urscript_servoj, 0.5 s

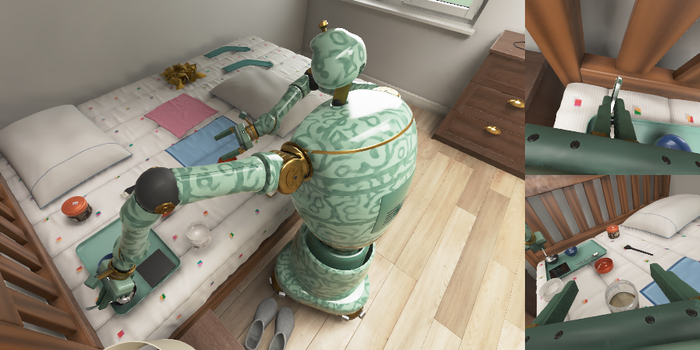R joints 105 6 -108 105 9 -37 -80, 502 213 211, 36 88 -32, 93 -38 0, 110. L joints -3 117 -52 93 54 -36 -25, 287 793 102, -4 70 -71, 100 6 1, 7. Torso joints 126. Base. Camera -158 587 923, 48 -44 -76, -65 -76 2
servoj([1.8312, 0.1024, -1.8767, 1.8375, 0.1519, -0.6537, -1.3894]) # right
rq_move(0) # right
servoj([-0.0486, 2.0333, -0.9095, 1.6147, 0.9422, -0.6266, -0.4332]) # left
rq_move(240) # left
set_torso([0.126])
set_base([0.000, 0.000, 0.0000])

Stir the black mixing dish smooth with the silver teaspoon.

servoj([1.8338, 0.1026, -1.8760, 1.8399, 0.1539, -0.6552, -1.3894]) # right
servoj([-0.2649, 2.0663, -0.6700, 1.5221, 1.3857, -0.6857, -0.6137]) # left
rq_move(255) # left
set_base([0.000, 0.000, -0.0002])
